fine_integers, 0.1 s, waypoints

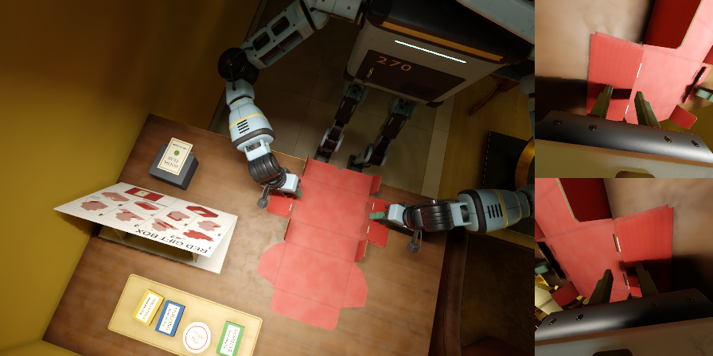R 480 -196 37, -4 45 -89, 8 -89 -46, 40. L 462 94 38, 4 -45 -89, 6 -89 45, 40. Base. Camera 753 -184 1074, -27 -10 -96, -35 94 0
47953,-19629,3674,-26671,-1141,297,4014,46200,9411,3842,26682,916,356,3967,0,0,0

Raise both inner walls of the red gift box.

47726,-21853,7674,-28193,-1216,238,4039,46072,12570,8842,28767,975,294,3991,12,80,-5
